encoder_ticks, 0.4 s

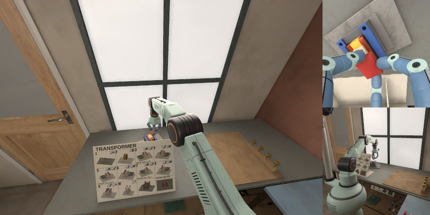R joints -14 57 47 2 73 141, 657 174 142, -1 4 -100, -62 -79 -3, 29, tips 0 -28 146, 8 5 139, -25 15 146. Torso joints 321. Base. Camera 57 199 734, 84 -11 -53, -13 -99 0
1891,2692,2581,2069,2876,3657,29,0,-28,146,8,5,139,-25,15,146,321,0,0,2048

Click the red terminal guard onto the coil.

1874,2720,2562,2073,2865,3665,14,0,-13,140,8,5,139,-11,-4,138,321,0,0,2048
